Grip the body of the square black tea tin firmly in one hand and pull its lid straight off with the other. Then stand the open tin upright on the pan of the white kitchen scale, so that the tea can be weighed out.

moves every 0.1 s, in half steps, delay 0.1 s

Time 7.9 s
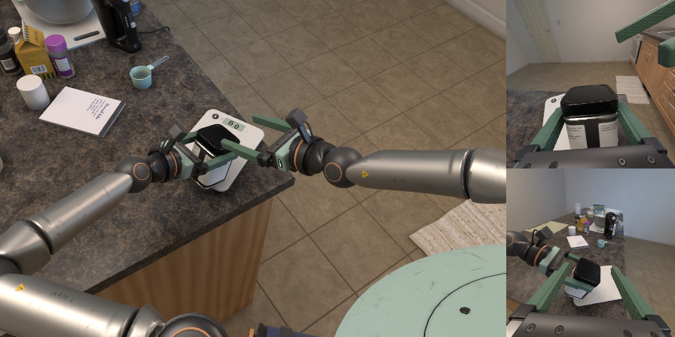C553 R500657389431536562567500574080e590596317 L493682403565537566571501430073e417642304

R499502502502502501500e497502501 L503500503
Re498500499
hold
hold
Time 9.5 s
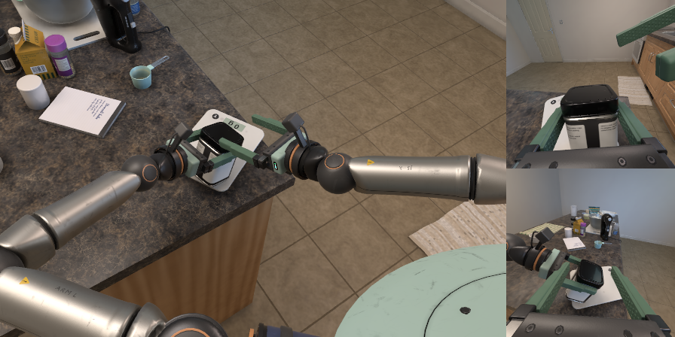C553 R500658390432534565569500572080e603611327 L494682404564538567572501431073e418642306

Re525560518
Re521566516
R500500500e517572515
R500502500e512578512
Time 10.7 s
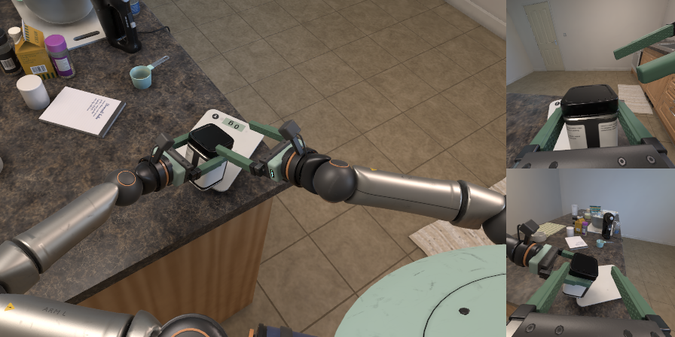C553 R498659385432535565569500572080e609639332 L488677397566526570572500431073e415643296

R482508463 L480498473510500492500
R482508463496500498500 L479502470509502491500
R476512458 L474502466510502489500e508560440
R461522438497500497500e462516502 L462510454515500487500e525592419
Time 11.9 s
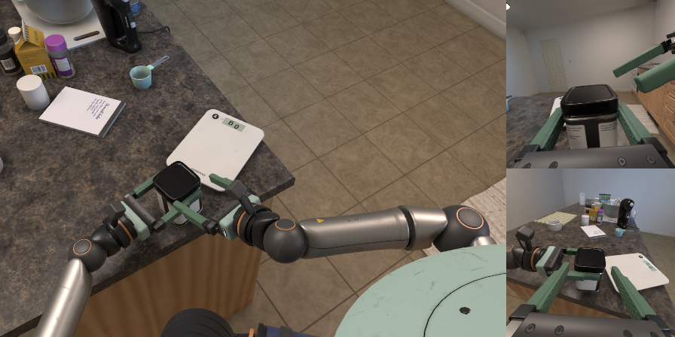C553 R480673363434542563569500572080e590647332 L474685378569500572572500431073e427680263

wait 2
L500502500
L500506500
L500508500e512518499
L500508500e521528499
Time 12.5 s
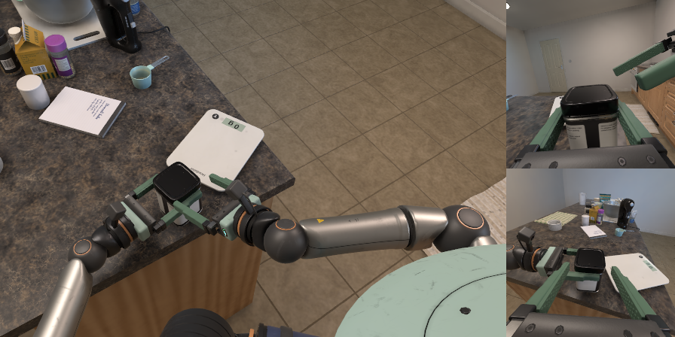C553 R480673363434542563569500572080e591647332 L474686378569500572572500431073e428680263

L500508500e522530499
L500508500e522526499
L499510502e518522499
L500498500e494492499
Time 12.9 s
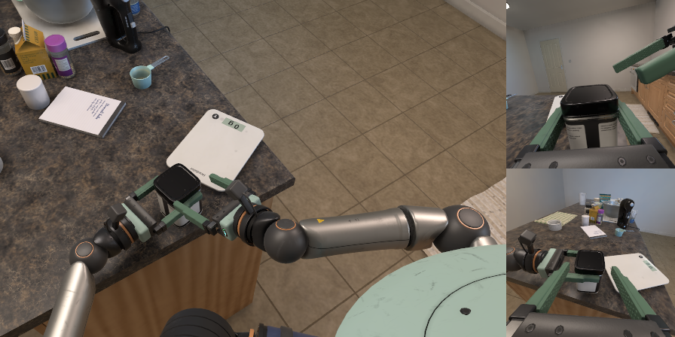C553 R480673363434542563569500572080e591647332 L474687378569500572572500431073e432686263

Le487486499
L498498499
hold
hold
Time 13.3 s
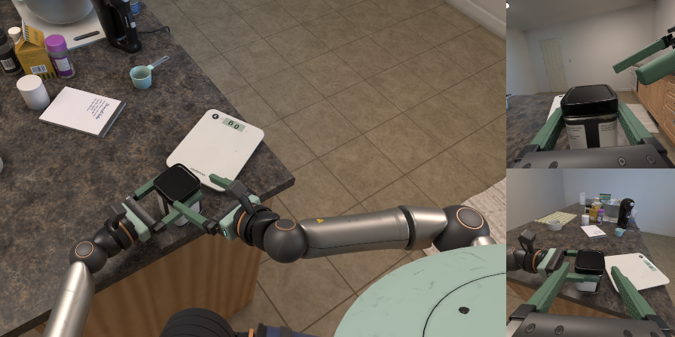C553 R480673363434542563569500572080e591647332 L474687378569500572572500431073e431685263

hold
L500500500500500500510
hold
hold
hold
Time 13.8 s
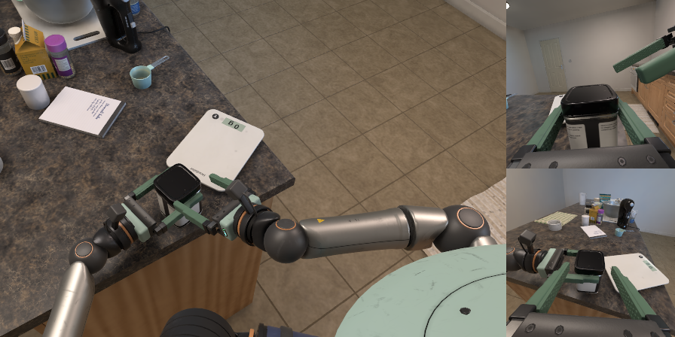C553 R480673363434542563569500572080e591647332 L474687378569500572572500431080e431685263

L500502500499500502500
L500506500496500505500
L502512501490500508500
L502522501484500515500
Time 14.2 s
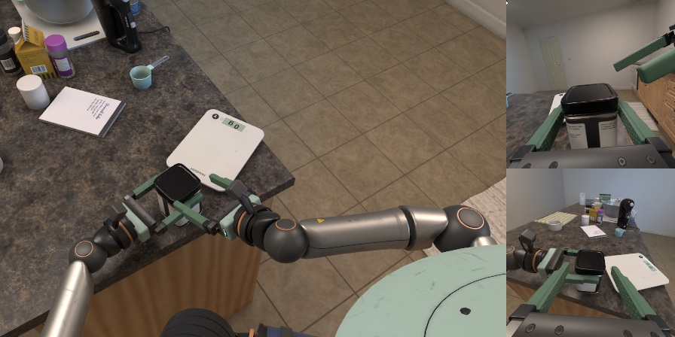C553 R480673363434542563569500572080e591647332 L474688378569504572572500431080e430684263

L500528500480500519500
L500530500477500520500
L500528500479500521500
L501524498483500518500
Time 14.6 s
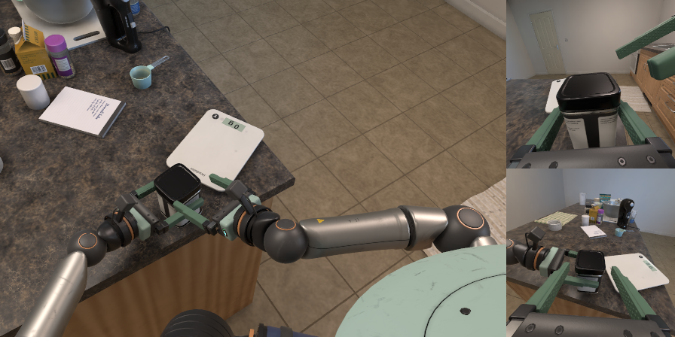C553 R480673363434542563569500572080e591647332 L473694378567524570572500431080e423672265

L501520498487500514500
L500514500490500508500
L500508500494500504500
hold
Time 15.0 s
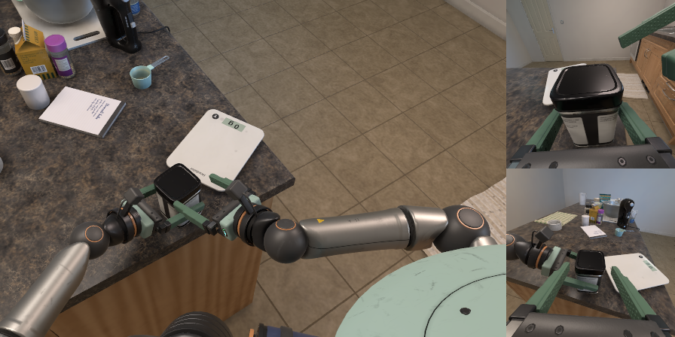C553 R480673363434542563569500572080e591647332 L474698378564537567572500431080e418662269

hold
L500500500499500502460
L500500500499500502460
L500500500500500500460
L500500500501500498490
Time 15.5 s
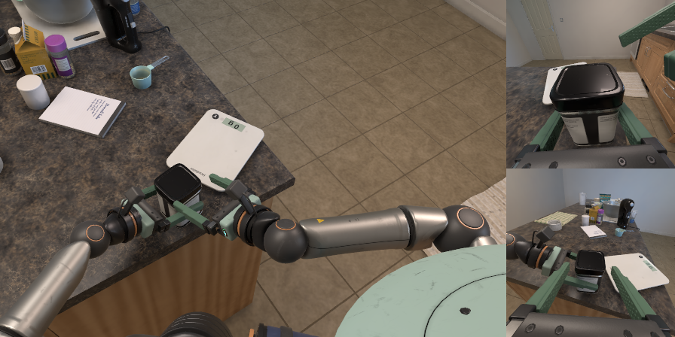C553 R480673363434542563569500572080e591647332 L473698378564538567572500431073e417660270

L500500500500500500490
L500500500500500500490
hold
hold
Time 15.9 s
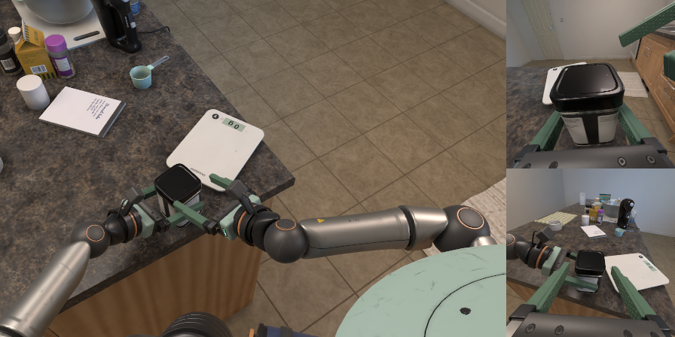C553 R480673363434542563569500572080e591647332 L474698378564537567572500431073e417660270

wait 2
R500506500
R500514500
R497524501
R496532505
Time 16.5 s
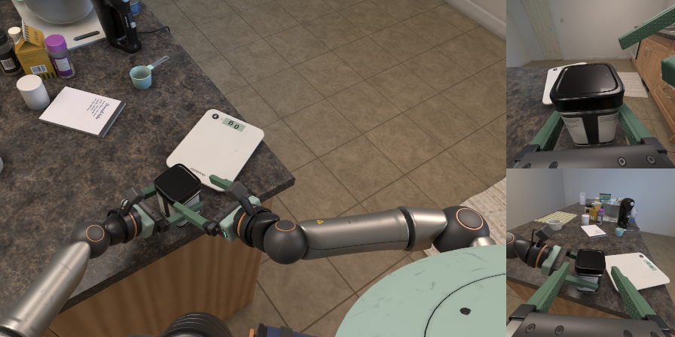C553 R480674363434542563569500572080e591648332 L474698378564537567572500431073e417660270

R490534508
R488534512499500497500
R484522515
R483514517
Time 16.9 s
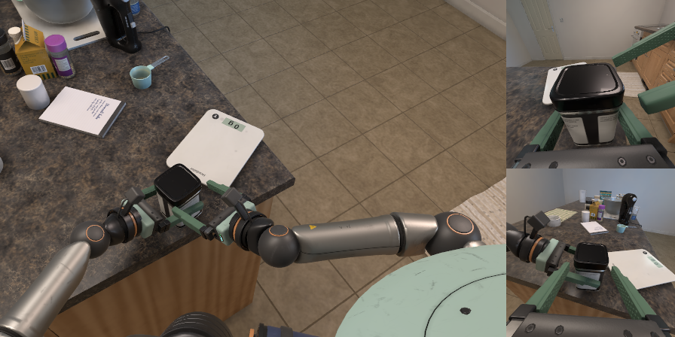C553 R478681364434542562569500572080e589652331 L474698378564537567572500431073e417660270

R486506511
R492502507
R496500505
hold
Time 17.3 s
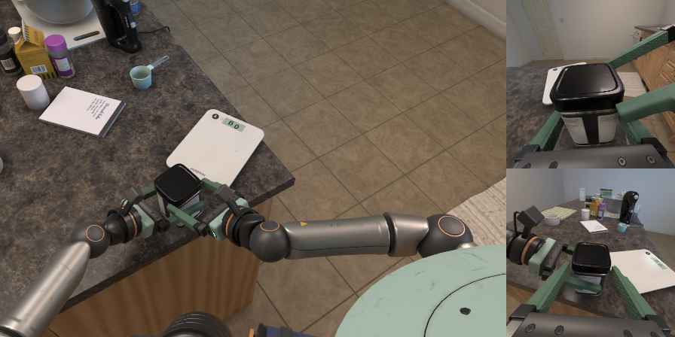C553 R475683367435543562569500572080e586652330 L474698378564537567572500431073e417660270

hold
R500500500500500500460
R500500500500500500460
R500500500500500500460
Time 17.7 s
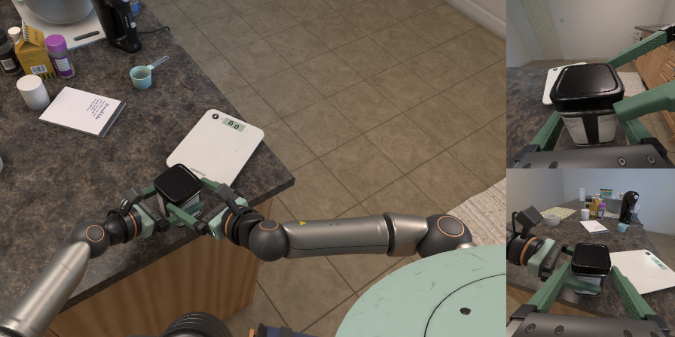C553 R475683368435543562569500572078e585652330 L473698378564537567572500431073e417661270

R501500498500500500490
R501500498500500500490
R500500500500500500490
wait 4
R500498500
R500494500
R500488500
R501482498
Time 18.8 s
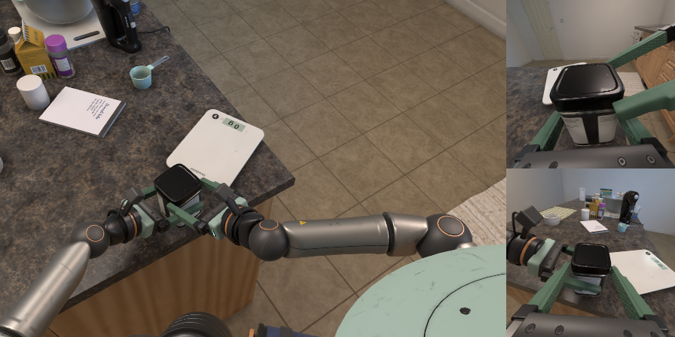C553 R475683368435543562569500572077e585652330 L474698378564537567572500431073e417661270

R499476497
R498470499
R498468499
R502478501
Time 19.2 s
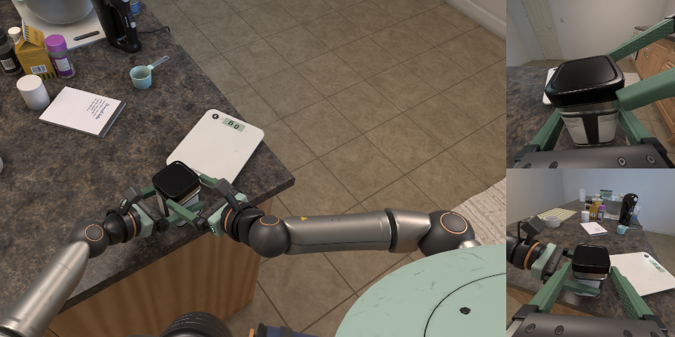C553 R475679367435543562569500572075e585649331 L473698378564537567572500431073e417661270

R502476501
R500476500
R500482500
R500488500
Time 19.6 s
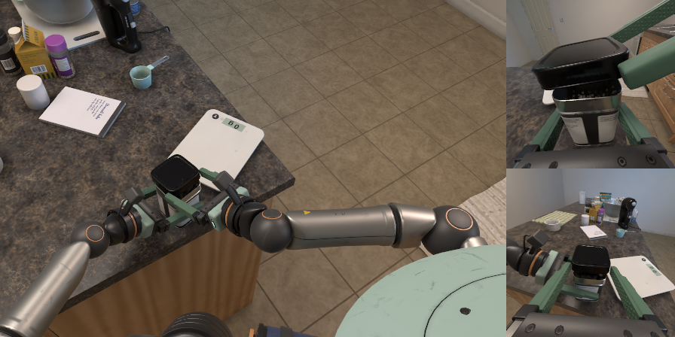C553 R475673367435543563569500572075e586646331 L473698378564537567572500431073e417660270

R500492500
hold
hold
hold
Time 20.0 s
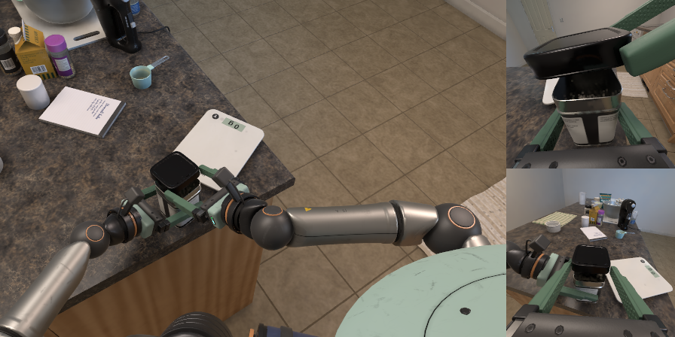C553 R475671367435543563569500572075e585645331 L473698378564537567572500431073e417660270

R515502487
R531502470
R551502453500496500500
R563506436500492500500 L500498500
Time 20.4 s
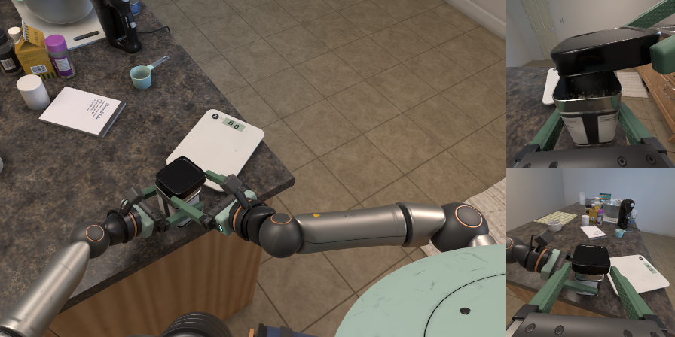C553 R480672363434542562569500573075e589645332 L473698378564537567572500431073e417660270

R570514429500490500500 L502486501
R570526431500490500500 L502468505
R558548441500488500500e561538493 L509450519
R538568460500488500500e547552489 L516440536
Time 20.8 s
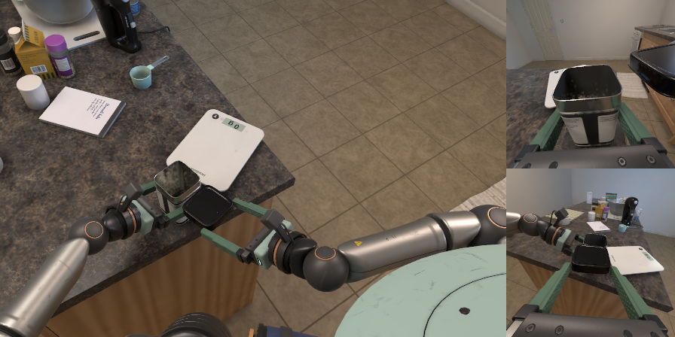C553 R494676348430542557563500578075e604648333 L474693379564537567572500431073e417659270

R499578497500488500500 L524446557
R462578531500488500500 L530460573
R441568552500488500500 L534474584500500500500
R434554557500488500500 L535488587
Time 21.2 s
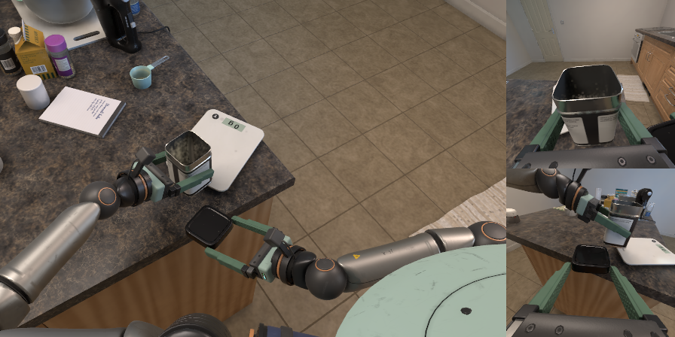C553 R492692350425542551556500583075e608658331 L480683392564537567572500431073e414650284

R431542563500490500500 L533504586
R428538564500490500500 L530518582
R434530562500492500500 L525530569
R442522554500494500500 L520534551
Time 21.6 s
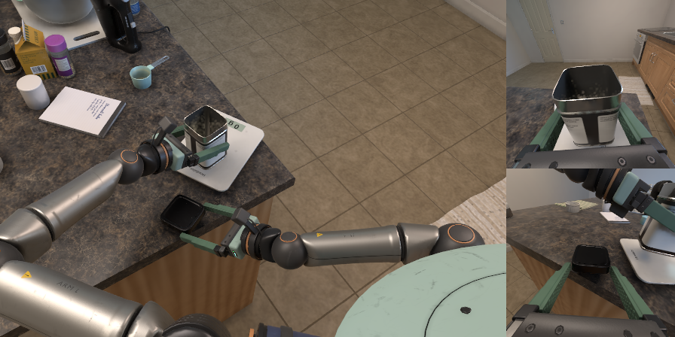C553 R476702363421542545549500587075e595660330 L487684411564537567572500430073e418639307

R455512541 L511534529
R469506530 L503526512
R483500517 L498512504500498500500
hold
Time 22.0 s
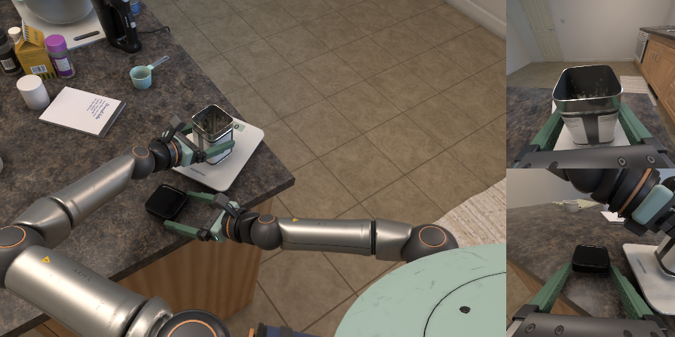C553 R468705371420542543548500588075e582658328 L489691416564537567572500431073e422644315

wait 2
R500500500
R500504500 L500502500
R500508500 L500506500
R498508499 L500508500
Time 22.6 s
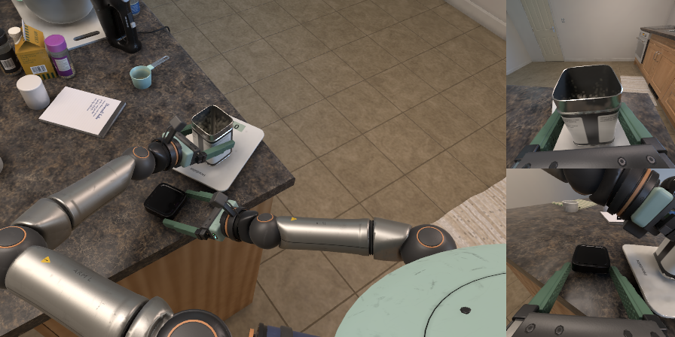C553 R468705372420542543548500588075e581658328 L489691416564537567573500431073e422644315

R498508499 L500508500
R501510498 L500508500
R501510498 L500508500
R500500500 L500496500
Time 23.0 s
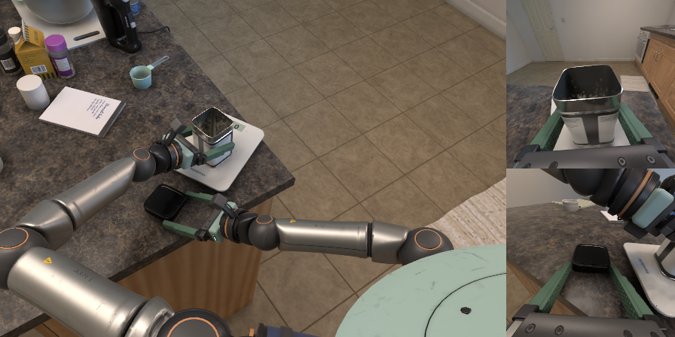C553 R467706372420541543548501588075e581660327 L489693416564537567573500431073e422646315

L498496499
hold
hold
hold
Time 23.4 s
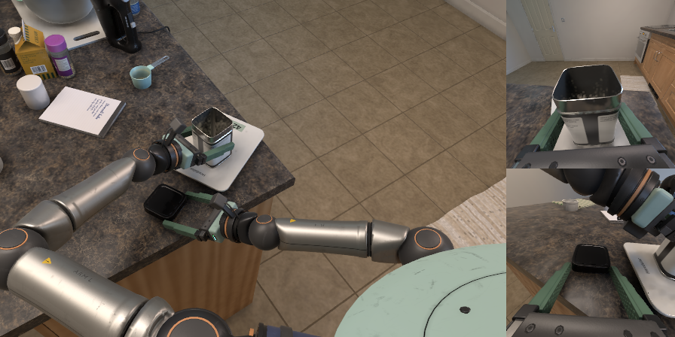C553 R467706372420542543548500588075e581659328 L489693416564537567573500431073e422646315

hold
L500500500
L500504500
L500508500
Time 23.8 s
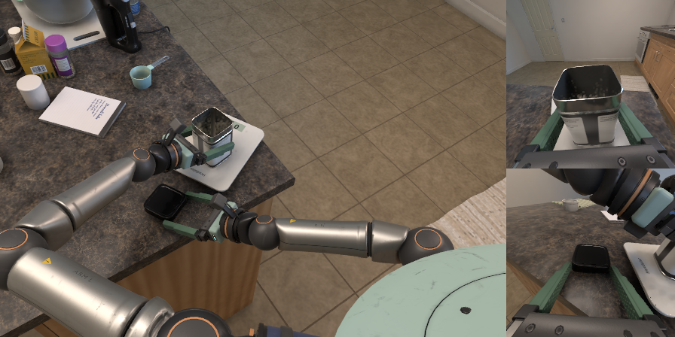C553 R467706372420542543548500588075e581659328 L489693416564537567573500431073e422646315

L500510500
L500498500
hold
hold
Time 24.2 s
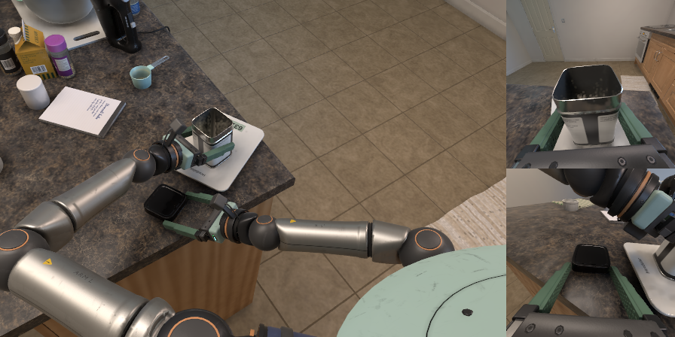C553 R467706372420542543548500588075e580659328 L489693416564537567573500431073e422646315

hold
hold
hold
R500500500500500500510 L500500500500500500510
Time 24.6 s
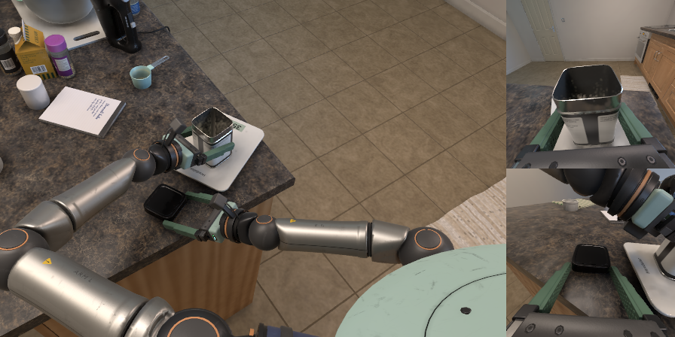C553 R467706372420542543548500588075e580659328 L489693416564537567573500431073e422646315

hold
hold
hold
R503496499 L496500494
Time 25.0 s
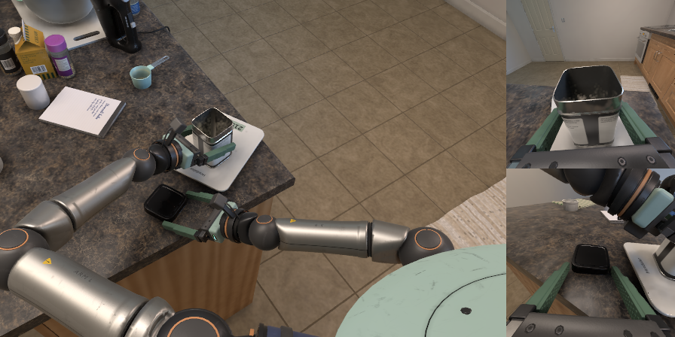C553 R467706372420542543548500588080e580659328 L489693416564537567573500431080e422646315

R509492495 L490496489
R515482492 L481488480
R520468490 L470480469
R524452487 L460476457
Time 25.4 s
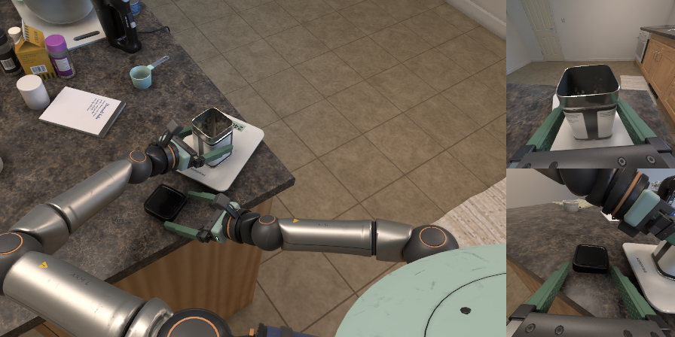C553 R469704371420542543548500588080e583658329 L487692414564537567573500431080e421645312

R524438487 L453470449
R521432488 L453460449500502500500
R518434491 L454452452
R512442492 L461450460
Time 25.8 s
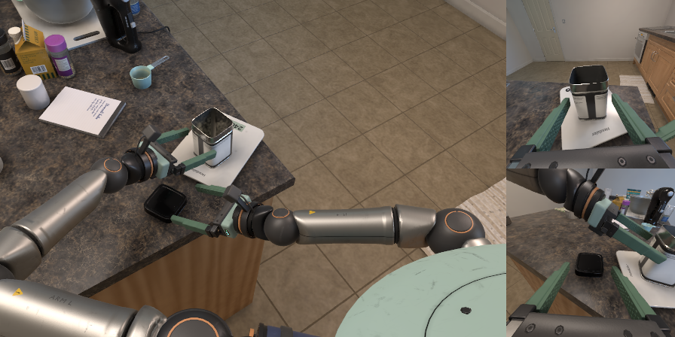C553 R474692368420542543548500588080e590648332 L477685404564537567573500431080e416642299

R510450493 L472450469
R507460494 L482458481
R505472498 L490470489
R503484499 L495482496
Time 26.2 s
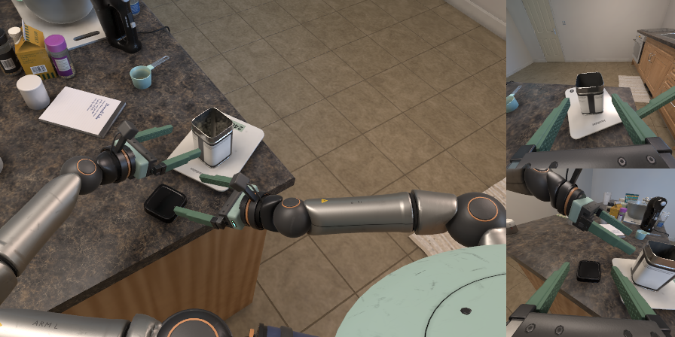C553 R477681366420542543548500588080e593638332 L471674397564537567572500431080e414640289

L498492499
hold
L500500500502500501500
hold
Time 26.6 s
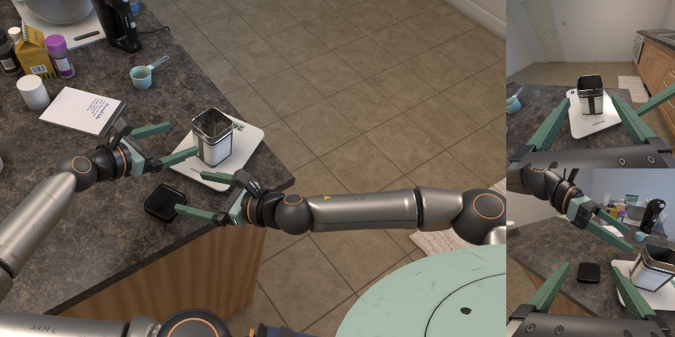C553 R477679366420542543548500588080e594635332 L470672396564537567572500431080e414639287

hold
hold
hold
hold
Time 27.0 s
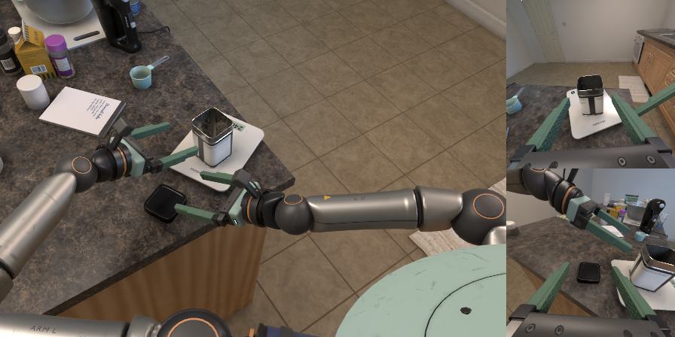C553 R477679366420542543548500588080e594636332 L470672396564537567572500431080e414639287

hold
hold
hold
hold
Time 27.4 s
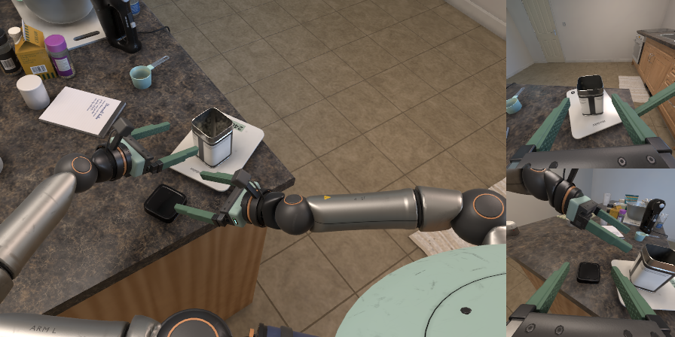C553 R477679366420542543548500588080e594636332 L470672396564537567572500431080e414639287

done
